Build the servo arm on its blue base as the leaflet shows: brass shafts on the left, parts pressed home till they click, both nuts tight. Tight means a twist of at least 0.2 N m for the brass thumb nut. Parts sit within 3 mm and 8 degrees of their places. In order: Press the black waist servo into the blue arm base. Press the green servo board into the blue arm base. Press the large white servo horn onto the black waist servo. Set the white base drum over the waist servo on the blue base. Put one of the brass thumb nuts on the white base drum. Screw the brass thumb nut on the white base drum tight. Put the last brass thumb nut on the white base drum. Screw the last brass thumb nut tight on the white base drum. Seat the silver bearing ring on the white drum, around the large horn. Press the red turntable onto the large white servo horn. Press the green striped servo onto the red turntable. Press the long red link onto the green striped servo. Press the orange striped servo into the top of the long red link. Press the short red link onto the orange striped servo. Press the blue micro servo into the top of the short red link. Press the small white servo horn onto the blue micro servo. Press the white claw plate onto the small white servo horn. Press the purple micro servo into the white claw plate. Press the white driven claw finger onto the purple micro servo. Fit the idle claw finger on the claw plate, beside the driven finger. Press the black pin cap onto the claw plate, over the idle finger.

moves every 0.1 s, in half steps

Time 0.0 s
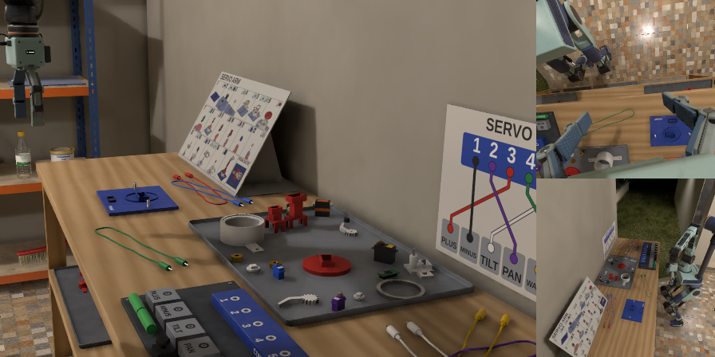C515 R371566621500600497446502584138e365481537

hold
B499502499
B496506497
B491512493
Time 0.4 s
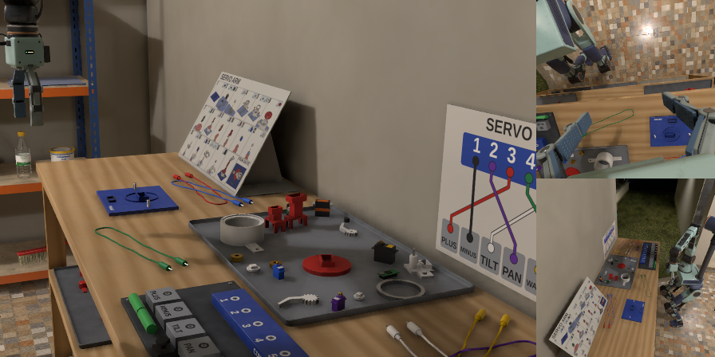C515 R370566622500600497446502584138e364481538

B486517490
B482523487
B480527485
B477531482
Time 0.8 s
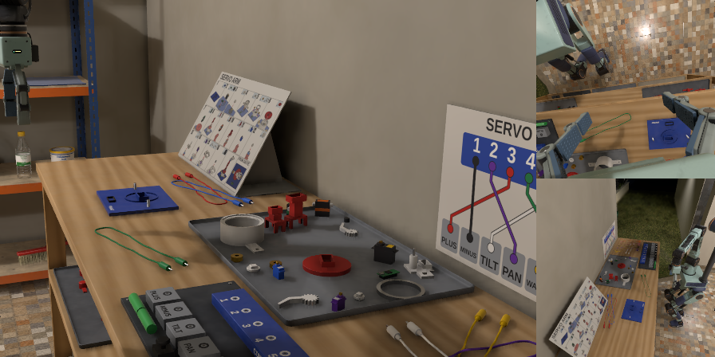C515 R362566625500600497450502587138e354481541

B474534481
B473535480
B474536480
B474536480
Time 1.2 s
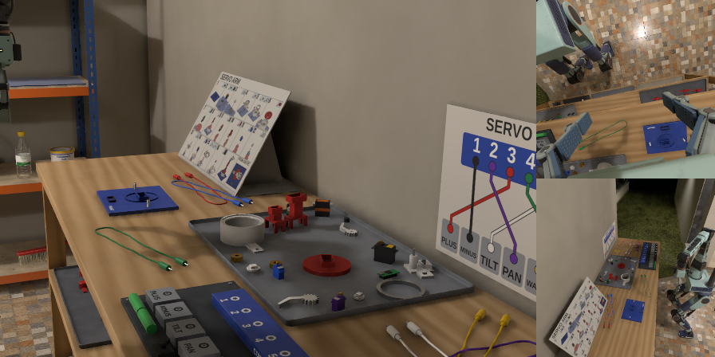C515 R350566631500600497455502589138e337481547

B474535481
B476532482
B478529483
B481525486
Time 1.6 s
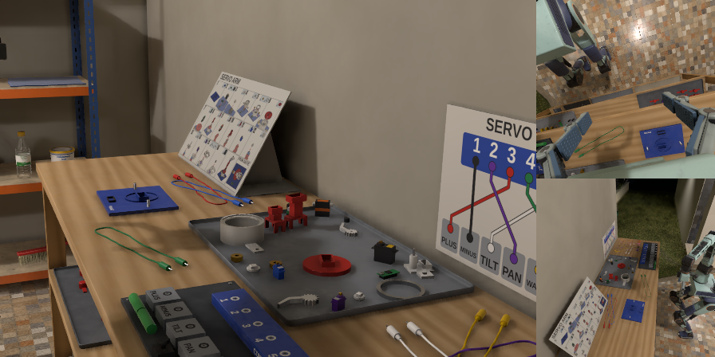C515 R340566637500600497460502592138e323481554

B485520489
B489515491
B493509494
B499503498
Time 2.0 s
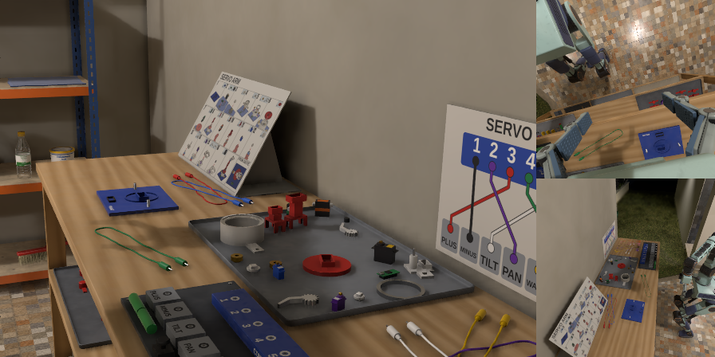C515 R337566639500600497462503593138e316481558

B509500500
B524500501
B539500500
B550500500
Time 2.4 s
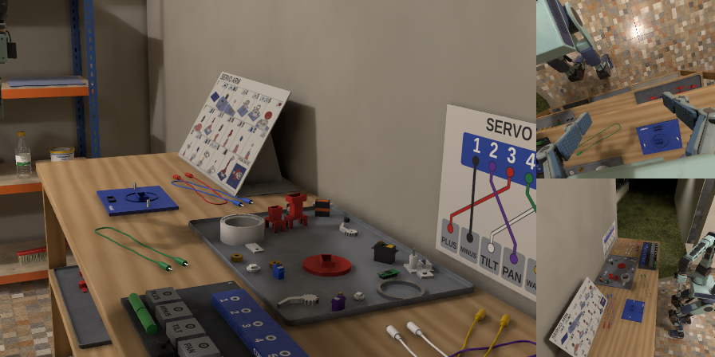C515 R348566644500600497462502593138e324481561

B555500500
B557500500
B553500500
B545500500
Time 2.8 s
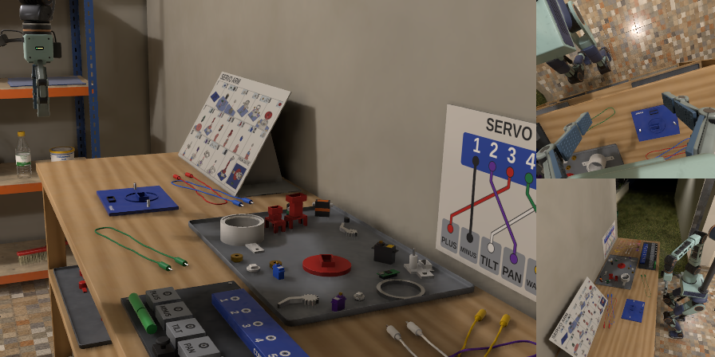C515 R370566654500600497462502593138e346481571

B533500500
B518500500
hold
hold
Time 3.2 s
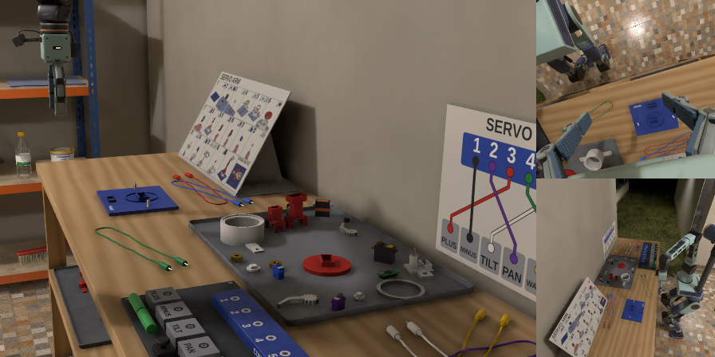C515 R376566657499600497462502593138e355481575

hold
hold
hold
hold
R521498492
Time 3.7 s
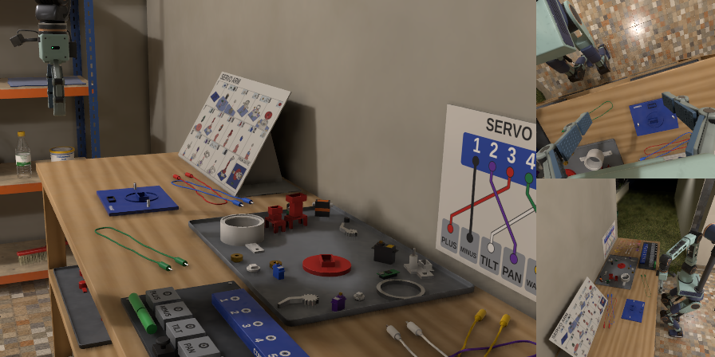C515 R375566657500600497462502593138e354481575

R544498484500502500500
R568502476499510503500
R583506470499520506500
R601512464498530508500
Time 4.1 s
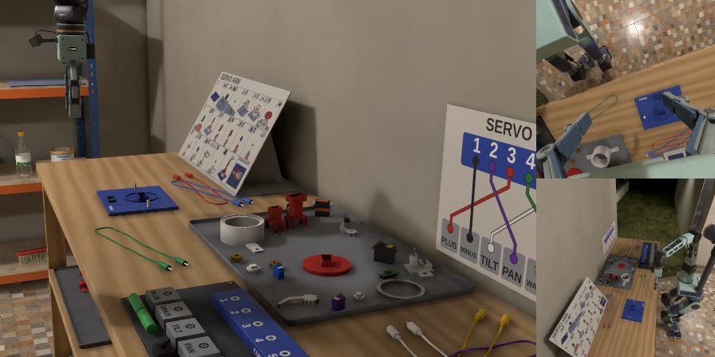C515 R389567652498600497469502595138e357481575

R610514460496540509496
R614516460498548511500
R613518458499552513486
R613520458501554513500
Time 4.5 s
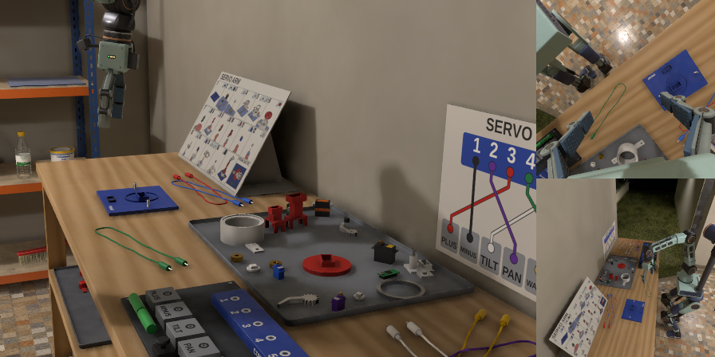C515 R413570643487599498503502600129e366484579

R614520460504558514478
R614520460506560513500
R614520460506562513474
R613520461509564513500
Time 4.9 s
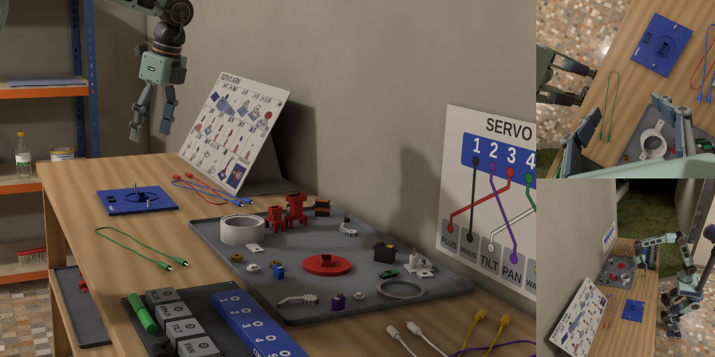C515 R438574634478597510546502589101e381489583

R611520462510564512475
R607520463513562509500
R608520462514564507482
R608520464516564506500
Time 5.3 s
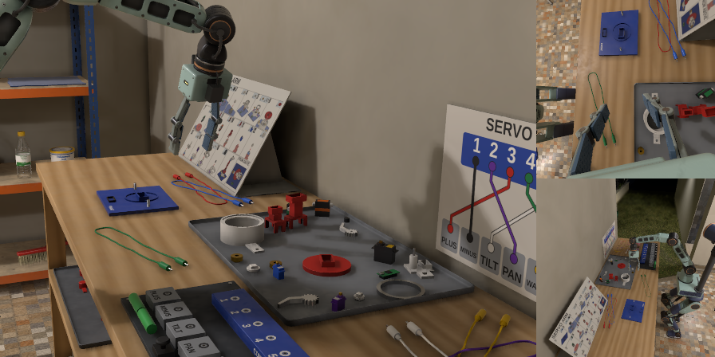C515 R462578626478593529582501557070e395496581

R608522464518564505490
R609522463518566503500
R609522463519566500500
R611522465518564498500
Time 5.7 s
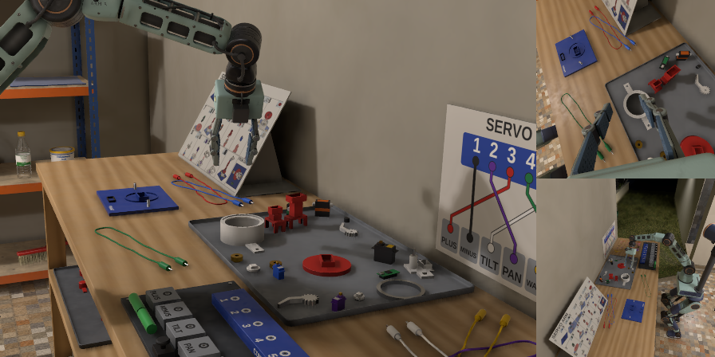C515 R486583618493587548599500513060e406503576

R614524463518564495500
R616524462519564493500
R617524461518564491500
R617526461515562490500
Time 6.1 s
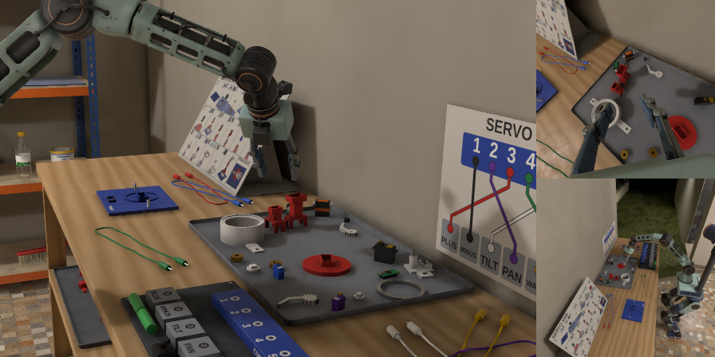C515 R511588609521580557594499467060e412508571

R619528459514562489500
R614526460513558487500
R616528459512554485500
R616532459509550485500
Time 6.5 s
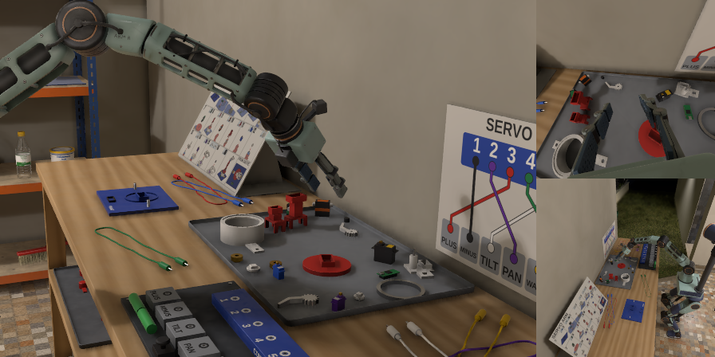C515 R536594600549571550572499430060e419516570

R613534461506546487500
R603534465504536488500
R587532473504526491500
R565532480
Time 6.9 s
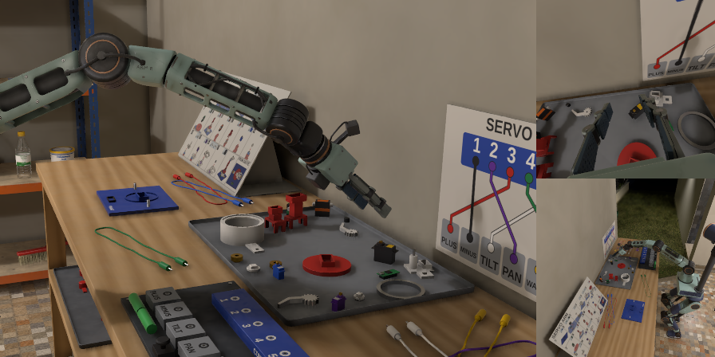C515 R558602592565566537551499414060e428531571

R543528489500506496500
R523522495500502496500
R508516502
hold
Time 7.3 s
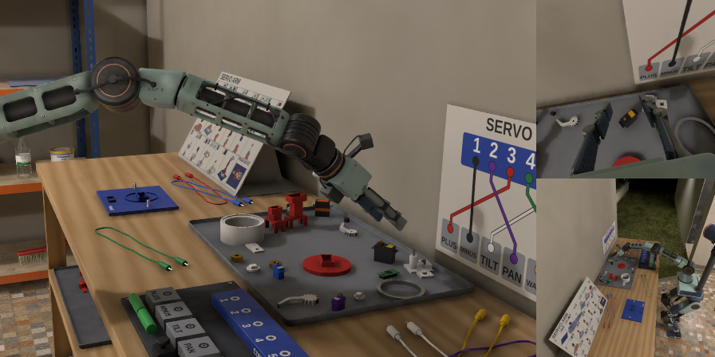C515 R564607590567565536548498413060e432540569

hold
hold
hold
hold
R498502501
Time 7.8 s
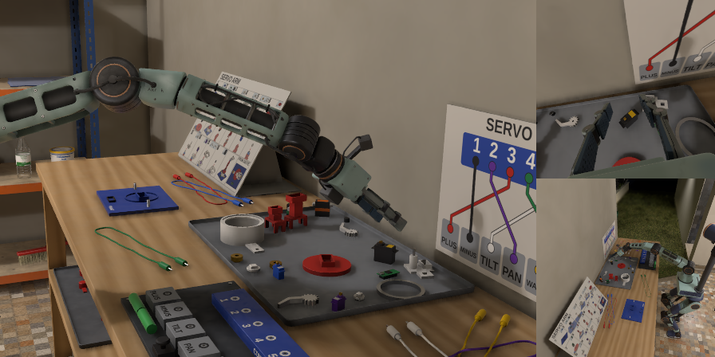C515 R564607590568564536548497413060e432540569

hold
hold
hold
R498512501501498502500
R497524502504498502500
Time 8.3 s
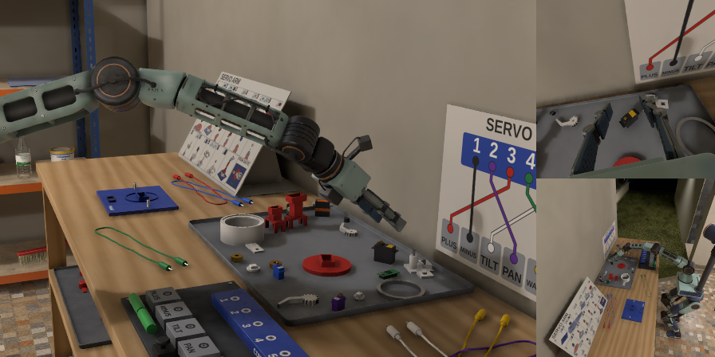C515 R564608591567565536549498413060e432540569

R497536502
R498538501502502499500
R498536501
R499530498500502500500
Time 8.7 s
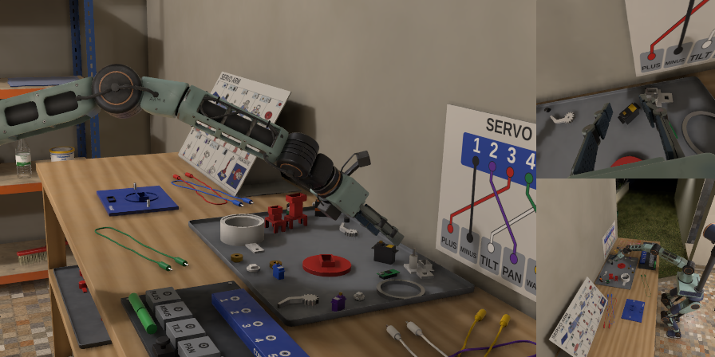C515 R563616591567564537548499413060e433543568

R500522500
R500516500
hold
hold
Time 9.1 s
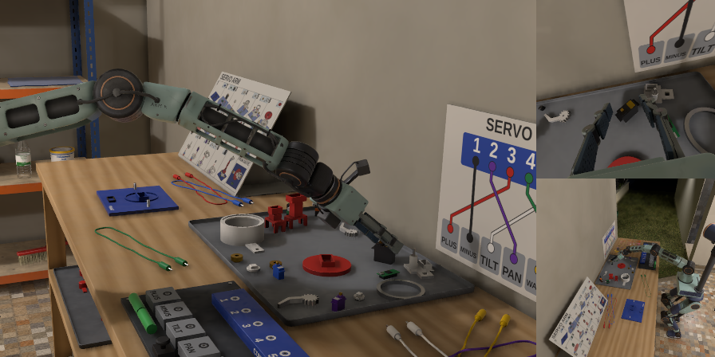C515 R563619591567564537548500412060e434545568

hold
R498500501500500500460
R498500501500500500460
R501500502500500500460
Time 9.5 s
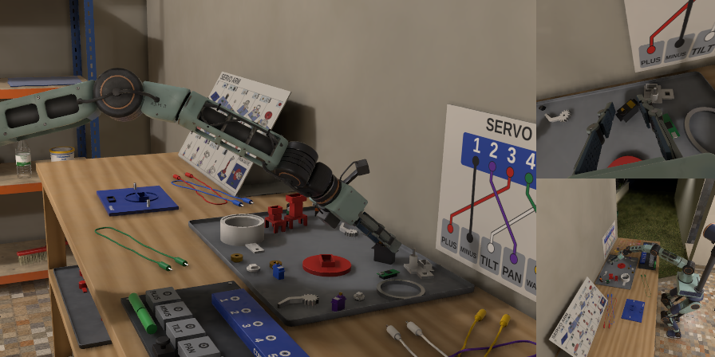C515 R563619591568564537548500412044e434544568

R500500500500500500460
R500500500500500500490
R500500500500500500490
R500500500500500500490
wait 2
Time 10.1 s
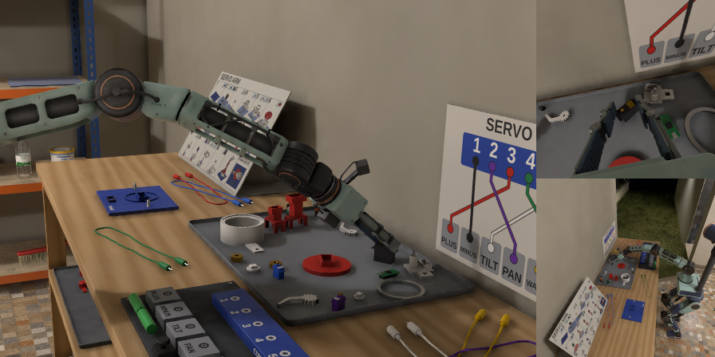C515 R563619591568564537548500412043e434545568

hold
hold
R497480499e496490512
R493458500498498501500e490474511
R467444500498490501500e482442497
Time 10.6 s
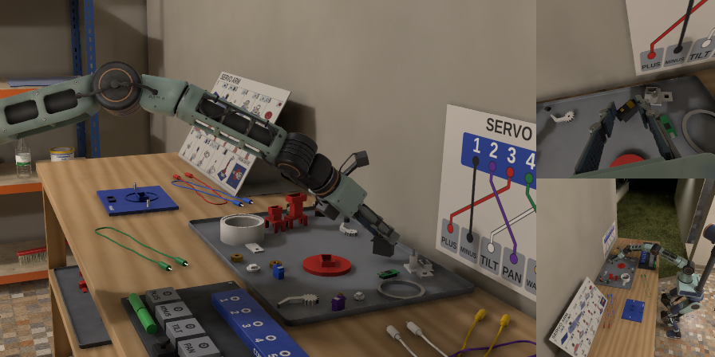C515 R562613591567564537549499413043e433542570

R440446498501480502500
R411456498503470501500
R390468499501460502500
R380480501501454502500
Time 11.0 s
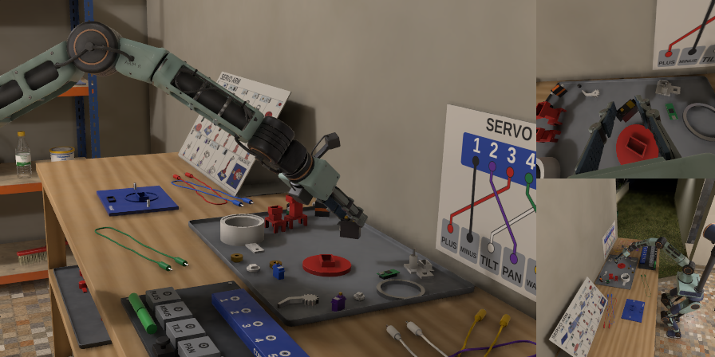C515 R542605590557564552568499427043e425523563

R379490499499450503500
R379502499500450504500
R381514500502454503500
R397528499501462502500
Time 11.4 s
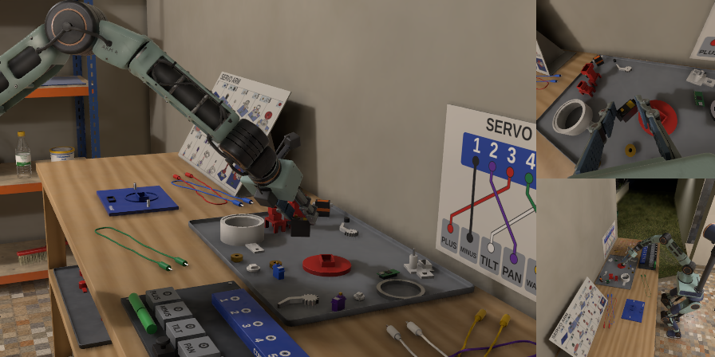C515 R516606590537564567588499453043e419514555

R416540499501470502500e500500488
R448544500501480502500
R472542501501490502500
R490530499
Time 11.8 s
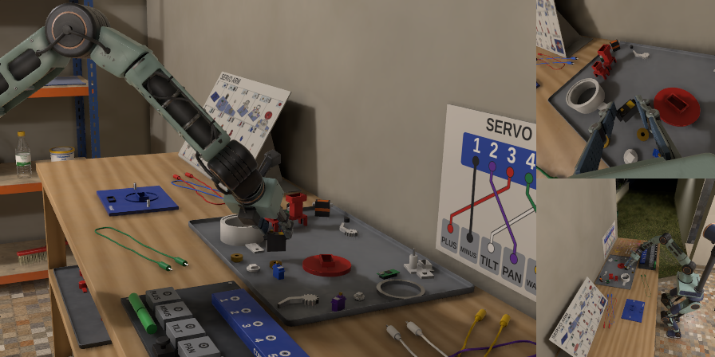C515 R507615590528564571593500464043e420515553

R496520500
R500510500
hold
hold
hold
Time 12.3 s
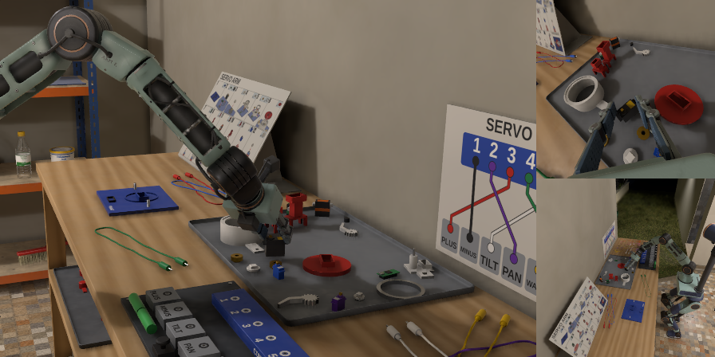C515 R507617590528564571593500464043e421516553

hold
hold
R499498498
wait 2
R502500499
hold
